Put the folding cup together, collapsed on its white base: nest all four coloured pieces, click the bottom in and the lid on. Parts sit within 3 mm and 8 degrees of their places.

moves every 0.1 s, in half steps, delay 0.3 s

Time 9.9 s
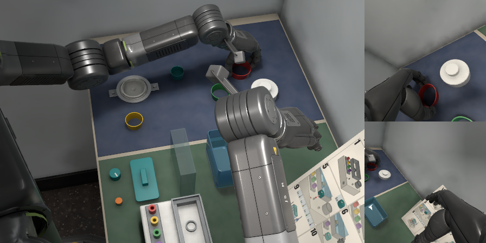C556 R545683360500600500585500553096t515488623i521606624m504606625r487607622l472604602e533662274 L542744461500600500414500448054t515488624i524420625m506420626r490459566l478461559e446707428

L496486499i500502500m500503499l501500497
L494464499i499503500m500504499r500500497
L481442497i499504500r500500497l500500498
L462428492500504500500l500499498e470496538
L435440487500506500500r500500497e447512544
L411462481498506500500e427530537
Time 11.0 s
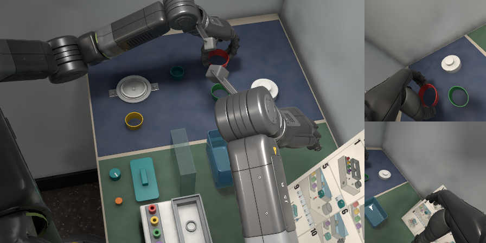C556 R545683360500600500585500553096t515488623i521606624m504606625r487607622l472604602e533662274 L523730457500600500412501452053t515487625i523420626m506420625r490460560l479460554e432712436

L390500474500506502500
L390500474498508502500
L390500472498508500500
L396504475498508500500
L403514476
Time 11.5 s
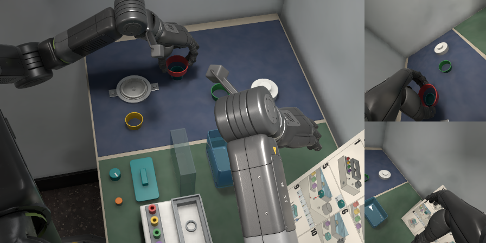C556 R545683360500600500585500553096t515488623i521606624m504606625r487607622l472604602e533662274 L497730450501600500410501457053t515487625i523420626m506420625r490459559l478459554e409721439

L424524480500506502500
L445530485500506502500
L468526493500506500500
hold
hold
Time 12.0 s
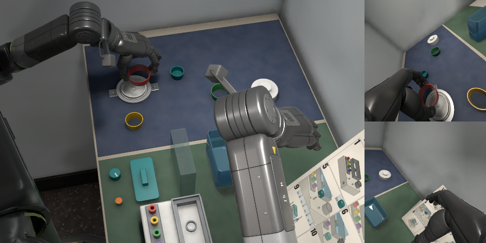C556 R545683360500600500585500553096t515488623i521606624m504606625r487607622l472604602e533663274 L474733444501600500408501462053t515487625i523420626m506420625r490459559l478459554e384723437

L500498500498500502500
hold
hold
hold
hold
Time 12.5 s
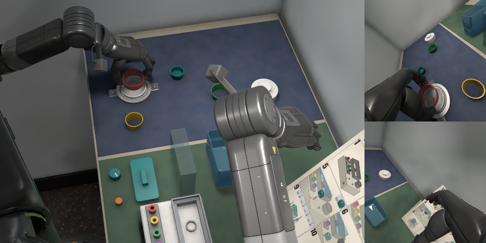C556 R545683360500600500585500552096t515488623i521606624m504606625r487607622l472604602e533662274 L471736444500600499407500464053t515487625i523420626m506420625r490459559l478459554e378722436

L502498498
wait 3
L500506500502500498500
L498516500
L498526498
L498528498
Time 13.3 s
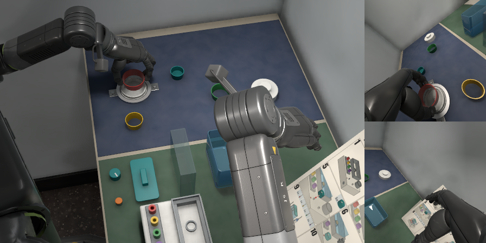C556 R545683360500600500585500553096t515488623i521606624m504606625r487607622l472604602e533662274 L472736444500600499407500464053t515487625i523420626m506420625r490459559l478459554e379722436

L500524500
L500518500
hold
hold
hold
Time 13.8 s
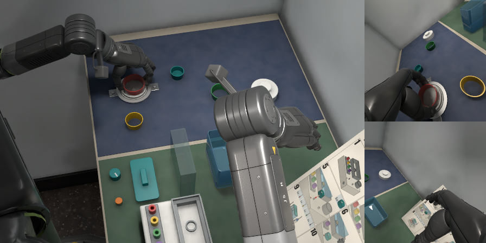C556 R545683360500600500585500553096t515488623i521606624m504606625r487607622l472604602e533662274 L471742444501600500407501464053t515487625i523420626m506420625r490459559l478459554e376724433

Lt500497500i500501500m500501500
Lt500501500i500501500m500501500
Li500499500m500499500
L500496500t500502500i500498500m500498500
L504476499t500502500i500497500m500497500
L512452498t500503500i500496500m500497500
L538436498t500506500i500492500m500493500r500500502l500500502
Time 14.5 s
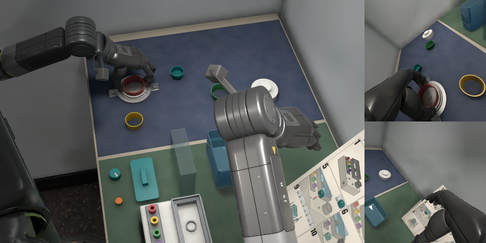C556 R545683360500600500585500553096t515488623i521606624m504606625r487607622l472604602e533662274 L472743444501600500407501464054t515489625i523421626m506420625r490459559l478459554e376724433

L564438497t500505500r500501505
L592458494t500503500
L608482492r500501504l500500502
L614496493
L614498493r500500502
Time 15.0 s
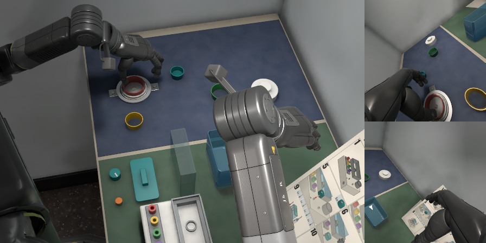C556 R545683360500600500585500552096t515488623i521606624m504606625r487607622l472604602e533662274 L478733443501600500407501464067t515494625i524412626m506413625r490459561l478459555e387723437

L614498493502500500500l500500501
L614500493
L607506494
L594514494l501501501
L570524496
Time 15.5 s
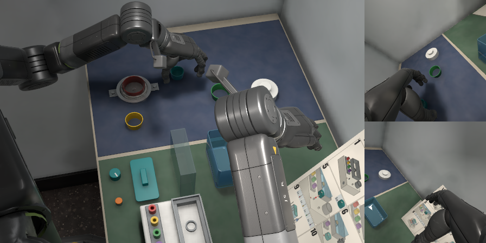C556 R545683360500600500585500552096t515488623i521606624m504606625r487607622l472604602e534662274 L506730442500600500407500464069t515495625i524411626m506411625r490460566l478459557e415721437

L546528498
L522520500l500501501
hold
L498500500500500500500
Ll501500501
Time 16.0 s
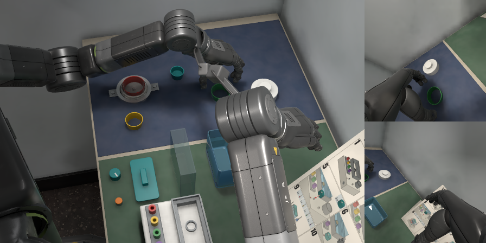C556 R545683360500600500585500552096t515488623i521606624m504606625r487607622l472604602e533662274 L527735441499600500407500464069t515495625i524411626m506411625r490460566l478460558e432716432

hold
L498506498t500496500i500503500m500505500
L496522499498500498500
L496532499m500505500
L496534501t500496500i500503500m500505500
L498526500i500504500m500505500
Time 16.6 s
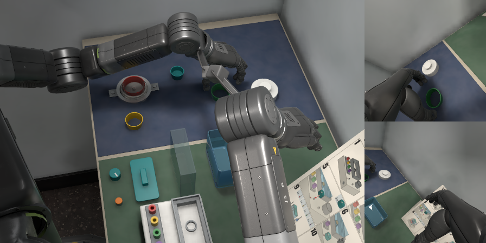C556 R545683360500600500585500552096t515488623i521606624m504606625r487607622l472604602e533662274 L528736441499600501407500464068t515495625i524411626m506412625r490460566l479461560e433716431

L498518500t500497500m500505500
L498508500t500496500i500504500m500505500
Lt500496500i500504500m500505500
Lt500496500i500504500m500505500
Lt500496500i500505500m500505500
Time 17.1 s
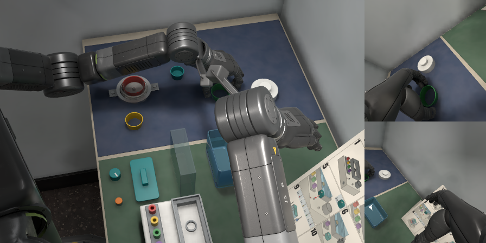C556 R545683360500600500585500552096t515488623i521606624m504606625r487607622l472604602e533662274 L528743441500600499407500464056t515489625i523417626m506420625r490460566l479461560e431719430

Lt500501500i500505500m500499500
Li500506500m500499500
Li500506500
Li500503500
Lt500494499i500502499m500503499r500500499l500500499
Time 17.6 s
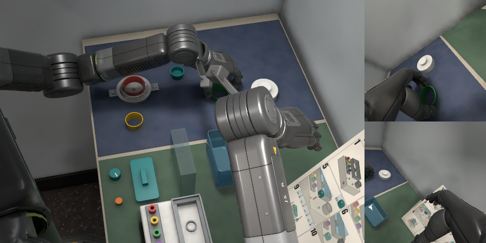C556 R545683360500600500585500553096t515488623i521606624m504606625r487607622l472604602e533662274 L528744441500600500407500464048t515487625i523423626m506425626r490460566l479461560e430719430

Lt501491499m500504499r500500497l500500497
Li500502499
L496496501i500504500r500500497
Lt500494500r500500497l501500498
Ll501499498
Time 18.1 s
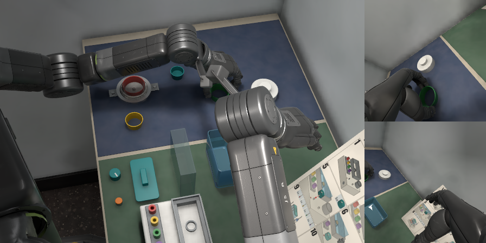C556 R545683360500600500585500553096t515488623i521606624m504606625r487607622l472604602e533662274 L528744441500600500407500464046t515486624i524426625m506425625r490460565l479461559e430719430

Li499504499r500499497l500499498
L498494500
L494474499
L488450500
L464434502
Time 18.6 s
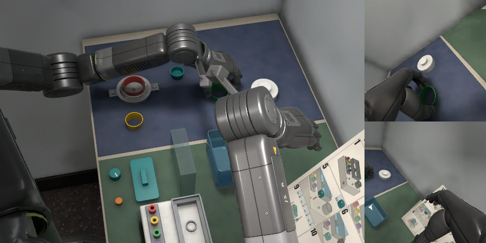C556 R545683360500600500585500553096t515488623i521606624m504606625r487607622l472604602e533662274 L528744441500600500407500464046t515486625i524426626m506425625r490460561l479460555e430719430

L438432504
L408454506
L392478506
L381496506
L380498508
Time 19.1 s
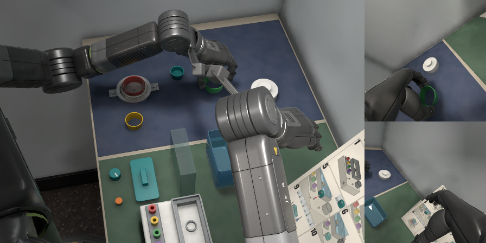C556 R545683360500600500585500553096t515488623i521606624m504606625r487607622l472604602e533662274 L522733441500600500407500464046t515486625i524426625m506425625r490459560l478460555e428718433

L380500508
L381502506
L387510505
L399518505
L424526505
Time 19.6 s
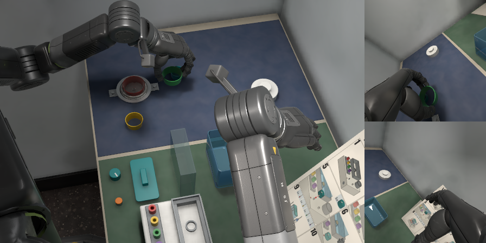C556 R545683360500600500585500553096t515488623i521606624m504606625r487607622l472604602e533662274 L494730443501600500407501464046t515486625i524426625m506425625r490459560l478460555e404722438

L450528502
L476520500
L490508500
hold
hold
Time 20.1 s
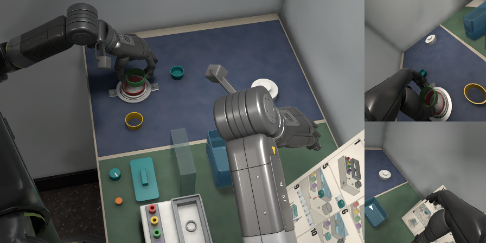C556 R545683360500600500585500553096t515488623i521606624m504606625r487607622l472604602e533663274 L473735444500600500407500464046t515486625i524426625m506425625r490459560l478460555e380722437

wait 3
L502500500
hold
hold
Lt502493499r500499499l500500499
hold
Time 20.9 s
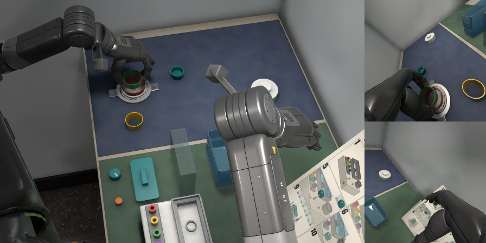C556 R545683360500600500585500553096t515488623i521606624m504606625r487607622l472604602e533662274 L472736444500600500407500464046t515486625i524426625m506425625r490459560l478460555e379722436

hold
L500504498502500500500
L500508498
L499512496t499494500l501500500
L500514498
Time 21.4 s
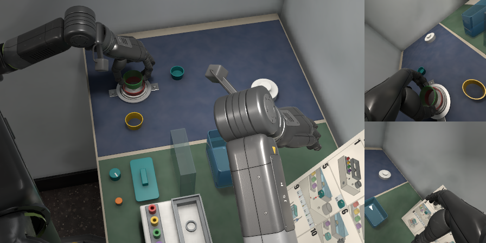C556 R545683360500600500585500553096t515488623i521606624m504606625r487607622l472604602e533662274 L472736444500600500407500464045t516486624i524426625m506425625r490458559l478460554e379722436

L500514498
L498510500
hold
hold
hold
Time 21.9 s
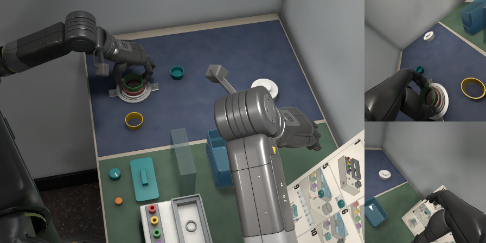C556 R545683360500600500585500553096t515488623i521606624m504606625r487607622l472604602e533662274 L472739444500600500407500464046t515486625i524426625m506425625r490458559l479460554e378723435

Lt500497500i500502500m500501500
L500498500500502500500t501500500i500501500m500501500
Lt500501500i500499500m500499500
L500494498t500502500i500498500m500498500
L500474490t500502500i500497500m500497500
L502454473500502500500t500503500i500497500m500497500
L503448445500516500500t500506500i500491500m500492500r500500502l500500502
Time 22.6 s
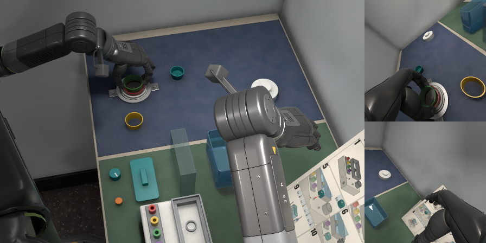C556 R545683360500600500585500553096t515488623i521606624m504606625r487607622l472604602e533662274 L472740444500600500406500465047t515488625i524426626m506425625r490458559l479460554e377723435

L504460416500532500500t500503500m500492500r500501505
L505484400500540500500m500494500
L505504398500542500500r500501505l500500502
L503520420500542500500i500499500r500500502
L501526447498540500500r500500502l500500502
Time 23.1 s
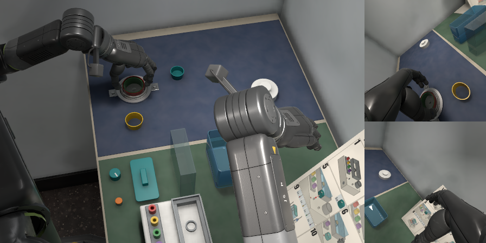C556 R545683360500600500585500552096t515488623i521606624m504606625r487607622l472604602e533662274 L473731434500600501403501474061t515493625i524417626m506417625r490459561l478460555e382722437

L500520474498526500500
Ll500500501
hold
Ll500501501
L500500500
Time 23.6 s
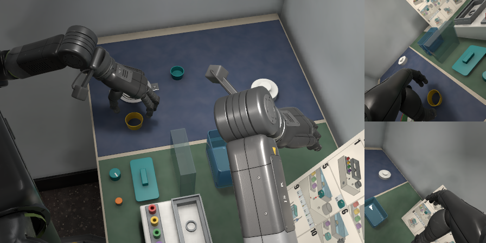C556 R545683360500600500585500553096t515488623i521606624m504606625r487607622l472604602e533662274 L473735417500600500400500506062t515492625i524415626m506415625r490459566l478460558e383723436

L500508500t500496500i500505500m500505500l501501502
L500524500500500502500
L500534500t500496500m500505500l501500501
L498534500t500496500i500505500m500505500e485508482
L498526500t500496500i500505500m500505500
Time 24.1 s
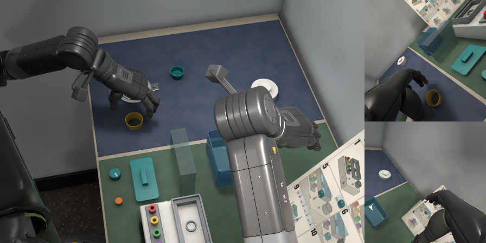C556 R545683360500600500585500553096t515488623i521606624m504606625r487607622l472604602e533662274 L474736417500600500400500507059t515491625i524417626m506417625r490459566l478461559e382723436

L498518500t500496500i500505500m500505500
L500512500t500496500i500505500m500505500
Lt500496500i500506500m500505500
Lt500496500i500506500m500505500
Lt500495500i500506500m500505500
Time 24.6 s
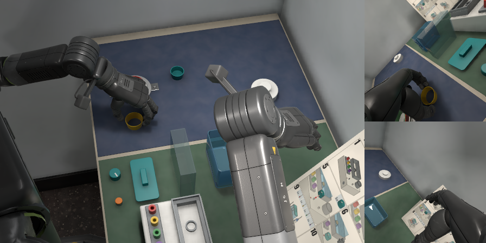C556 R545683360500600500585500553096t515488623i521606624m504606625r487607622l472604602e533662274 L473744417499600500400499507046t515485625i524425626m506425625r490459566l479461560e379725433

Lt499500500i500501500m500505500
Lt500496499i500502499m500501499
Lt500492499i499503499m500501499r500500498l500500498
L500494500r500500497
L500476502i499504499m500503499l500500497
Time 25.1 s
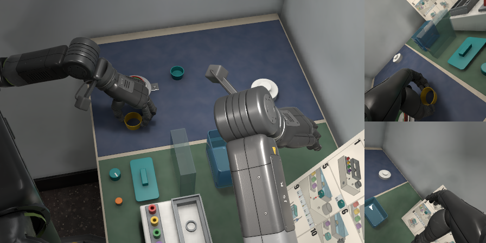C556 R545683360500600500585500553096t515488623i521606624m504606625r487607622l472604602e533662274 L473744417499600500400499507039t515484625i524430626m506430626r490459566l479461560e379725432

L499456508500498500500t501493499r500500497
L498438525500488500500r500500497l500500498
L497434545498476500500l500499498
L496450572498470500500
L495474590500468500500r500499498l500499498
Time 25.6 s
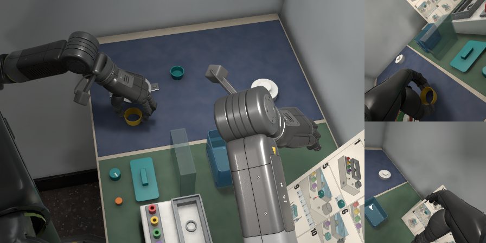C556 R545683360500600500585500552096t515488623i521606624m504606625r487607622l472604602e533662274 L473739418500600500400500506037t515482625i524430625m506430625r490460562l479461557e380724434

L495500592500468500500
L496516582500468498500
L496528561500468500500
L497528541502470500500
L499518518502480500500
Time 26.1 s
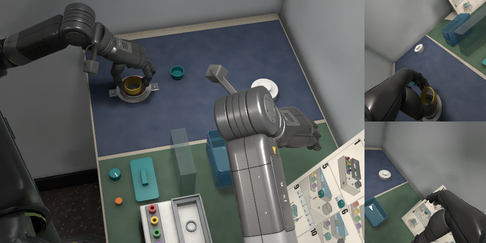C556 R545683361500600500585500553096t515488623i521606624m504606625r487607622l472604602e533662274 L473731437500600499402500480037t515482624i524430625m506430625r490459559l478459554e381720439

hold
hold
hold
L496502499
L495508497
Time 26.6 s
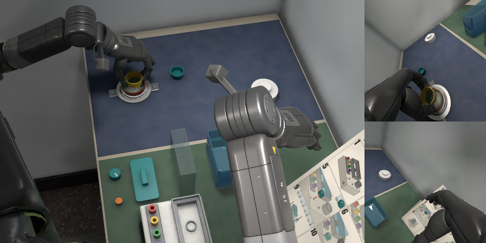C556 R545683360500600500585500552096t515488623i521606624m504606625r487607622l472604602e533662274 L472736444500600499407500464037t515482624i524430625m506430625r490459559l478459554e379722437

L495514497
L498516498
L498514500
L500510500
hold
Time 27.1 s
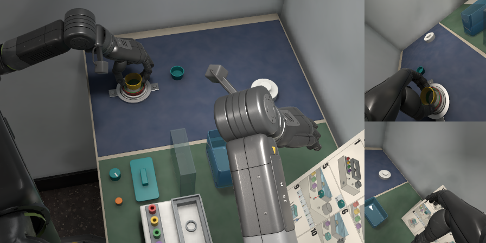C556 R545683360500600500585500553096t515488623i521606624m504606625r487607622l472604602e533662274 L472738444500600500407500464037t515482624i524430625m506430625r490459559l478459554e378722436

hold
hold
Lt500495500i500503500m500502500
Lt500498500i500501500m500501500
L498498500500498502500t500501500i500499500m500499500
L500494500t500501500m500499500
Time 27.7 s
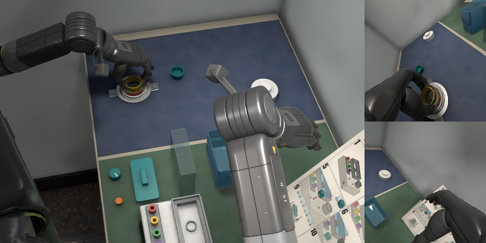C556 R545683360500600500585500553096t515488623i521606624m504606625r487607622l472604602e533662274 L472740444500600500407500464037t515482624i524430625m506430625r490459559l478459554e377722435

L507478503t500502500i500498500m500498500
L515460506t500502500i500497500m500497500
L535452516t500505500i500493500m500492500r500500501l500500501
L557456527t500505500i500491500m500491500r500500502l500500502
L579470535t500503500l500500503
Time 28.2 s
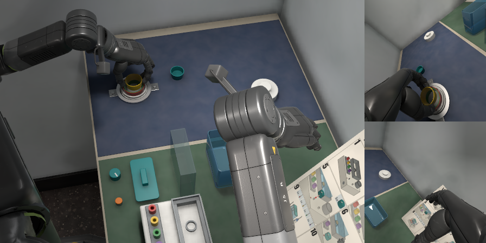C556 R545683360500600500585500553096t515488623i521606624m504606625r487607622l472604602e533662274 L472737444500600500407499463041t515484625i524428625m506428625r490459559l478459554e378722436

L588488540r500500502l500500502
L584504539502502500500r500500502l500500502
L573516534
L555522525r500500502
L535524516r499500502l500500501
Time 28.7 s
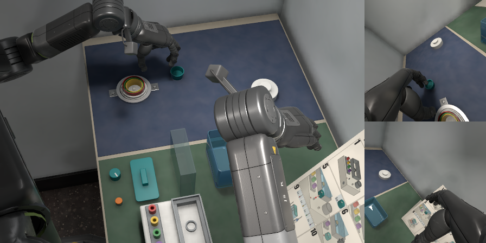C556 R545683360500600500585500552096t515488623i521606624m504606625r487607622l472604602e533662274 L489731452499600499407499463055t515489625i524419625m507419625r490459562l478459557e396720441

L515516508
Lr500500502
Ll501501501
Lr500501501
Lr500501501
